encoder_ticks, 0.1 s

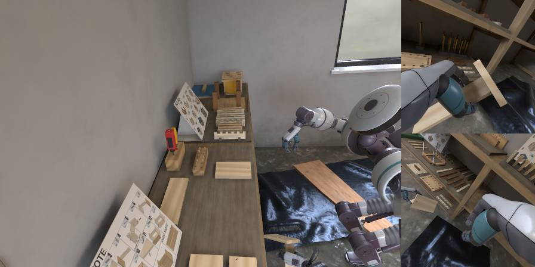R joints 12 58 47 144 77 -88 14, 468 -401 705, -13 0 -99, 95 30 -12, 7, tips 22 38 153, 24 78 155, 8 54 93. L joints 46 44 -57 100 13 -5 77, 519 35 235, -7 -76 -64, -100 9 -1, 48, tips 23 -24 153, 31 -92 155, 6 -92 155. Torso joints 145. Base. Camera 813 1095 1704, 14 -86 -49, -99 -11 -9
2188,2712,2580,3688,2922,1045,2209,7,22,38,153,24,78,155,8,54,93,2568,2549,1398,3182,2200,1989,2928,48,23,-24,153,31,-92,155,6,-92,155,145,0,0,2048

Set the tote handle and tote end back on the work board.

2188,2713,2580,3688,2922,1045,2210,8,22,38,154,24,78,155,8,54,93,2539,2568,1417,3205,2247,2094,2967,33,27,-64,140,30,-64,147,7,-77,149,145,0,0,2048
